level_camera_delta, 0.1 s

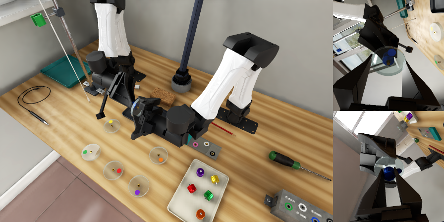R -119 462 400, 84 0 -54, 30 83 47, 24. L -95 459 393, -84 0 54, -30 83 -47, 69. Camera 634, 0 77 64, 100 1 0

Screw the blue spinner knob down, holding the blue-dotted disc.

R501502502543500473496 L500501499457500528490
